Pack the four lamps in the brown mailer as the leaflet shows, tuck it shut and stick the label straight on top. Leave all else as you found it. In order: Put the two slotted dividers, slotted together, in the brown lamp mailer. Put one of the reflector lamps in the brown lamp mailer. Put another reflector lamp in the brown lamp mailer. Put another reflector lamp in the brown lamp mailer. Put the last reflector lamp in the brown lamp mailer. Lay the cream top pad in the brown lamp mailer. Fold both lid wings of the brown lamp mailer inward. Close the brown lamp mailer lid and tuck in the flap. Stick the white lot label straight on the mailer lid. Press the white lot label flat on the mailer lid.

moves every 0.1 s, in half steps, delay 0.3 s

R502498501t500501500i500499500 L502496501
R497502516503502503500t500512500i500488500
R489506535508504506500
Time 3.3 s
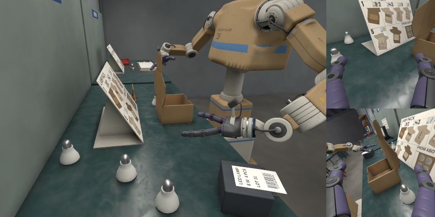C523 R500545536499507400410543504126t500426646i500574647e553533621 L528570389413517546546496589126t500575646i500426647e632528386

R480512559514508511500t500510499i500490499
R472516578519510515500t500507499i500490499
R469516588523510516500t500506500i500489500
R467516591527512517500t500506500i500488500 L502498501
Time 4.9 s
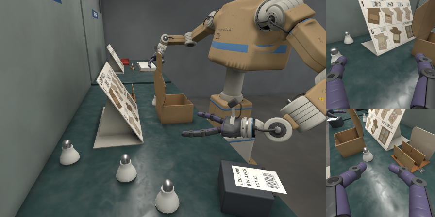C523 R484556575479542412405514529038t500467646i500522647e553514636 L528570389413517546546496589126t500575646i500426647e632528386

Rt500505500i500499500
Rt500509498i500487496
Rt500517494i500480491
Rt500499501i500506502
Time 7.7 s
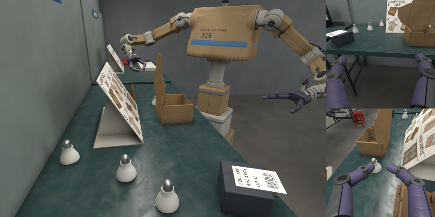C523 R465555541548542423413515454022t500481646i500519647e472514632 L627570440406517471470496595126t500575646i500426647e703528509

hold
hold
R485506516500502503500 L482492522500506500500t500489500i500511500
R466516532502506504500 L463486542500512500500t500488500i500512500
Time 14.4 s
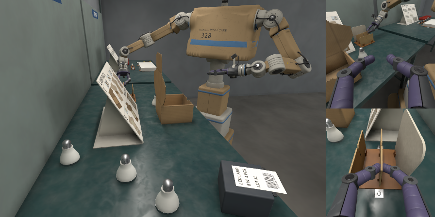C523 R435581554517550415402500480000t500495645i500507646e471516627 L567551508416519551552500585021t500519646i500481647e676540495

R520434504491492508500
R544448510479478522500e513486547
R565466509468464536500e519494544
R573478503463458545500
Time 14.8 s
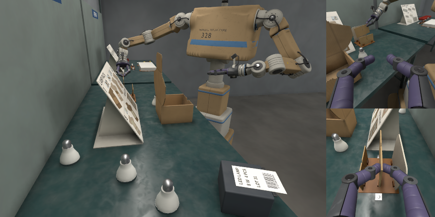C523 R435566554517550415402499480000t500495645i500507646e471512636 L568551508416519551552500585021t500519646i500481647e676540495

R573488495462458549500
R573490490463460552500
R573492487461460554500
R570492485461462554500
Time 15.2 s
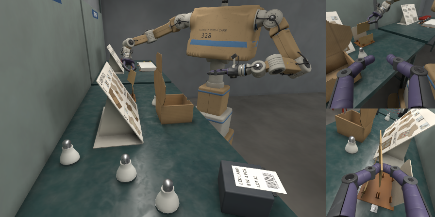C523 R448560555527538411415467460000t500495645i500507646e475510645 L568551508416519551552500585021t500519646i500481647e676540495

R568492483461462554500
R569494482460464555500
R568494480460466552500
R569494479457466555500
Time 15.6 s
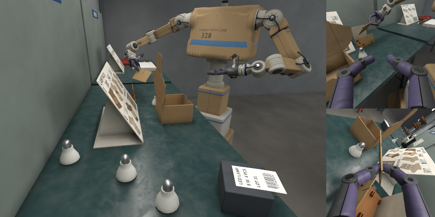C523 R463559551540527412450426455000t500495645i500507646e477511647 L568551508416519551552500585021t500519646i500481647e676540495

R569492479456466554500
R567492478455468551500
R569492476454470550500
R569492476453470552500
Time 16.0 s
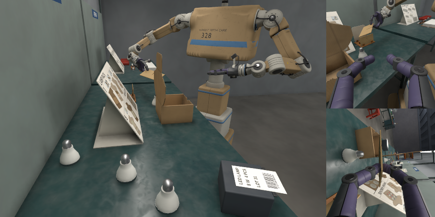C523 R478558547552520417495404474000t500495645i500507646e476512645 L568551508416519551552500585021t500519646i500481647e676540495

R571492476450470552500
R569492476449472549500
R571490476448472548500
R570488477449472546500
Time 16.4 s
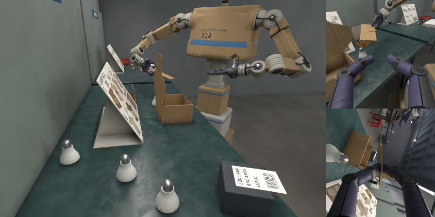C523 R492557541564515424534407510000t500495645i500507646e474514640 L568551508416519551552500586021t500519646i500481647e676540495

R573486477448472548500
R576486477445472548500
R576484480448472545500
R578478481448472545500
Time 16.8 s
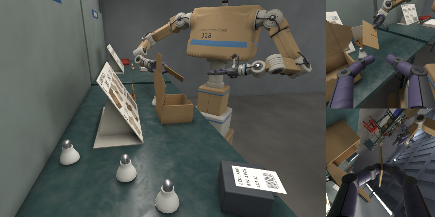C523 R507555536574512434557436551000t500495645i500507646e473517633 L568551508416519551552500586021t500519646i500481647e676540495

R574476485454474540500
R563478489463480532500
R541484495477488522500
R520490501490494510500
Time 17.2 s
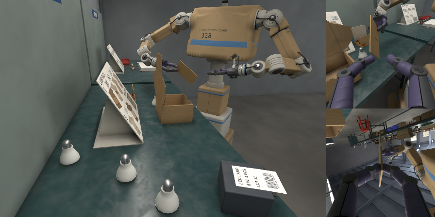C523 R524552531582516445557481580000t500495645i500507646e471519626 L568551508416519551552500585021t500519646i500481647e676540495

hold
hold
R500498500500500500500
L489496507498502499500
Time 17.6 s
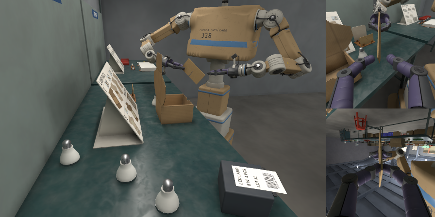C523 R531550530584519449552500585000t500495645i500507646e471519622 L568551508416519551552500585021t500519646i500481647e676540495

L470494514497506497500
L459494518495506496500
L459496521497504497500
L464498522497504500500
L471502520
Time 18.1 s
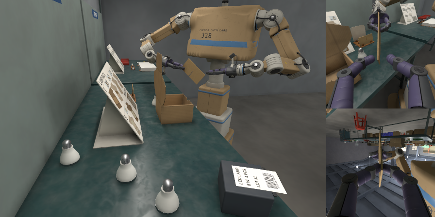C523 R531550530584519449552500586000t500495645i500507646e471519621 L565551509417520552554500584021t500519646i500481647e673541494

Rt500527482i500458467 L480504515498500499500
hold
hold
hold
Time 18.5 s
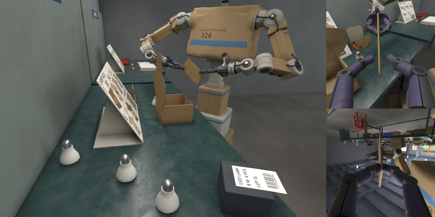C523 R530550530584519449552500586000t500495645i500507646e471519621 L556551513419522555556502583021t500519646i500481647e664543493

Lt500495500i500505500
hold
Lt500495500i500505500
Lt500495500i500505500
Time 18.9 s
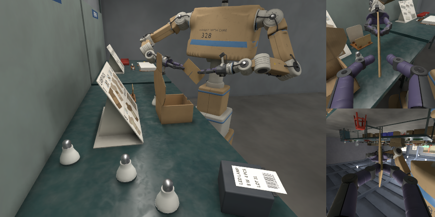C523 R530550530584519449552500585000t500495645i500507646e471519621 L555552514419522554556501583021t500519646i500481647e663543494

Lt500495500i500505500
Lt500495500i500505500
Lt500495500i500506500
Lt500495500i500506500
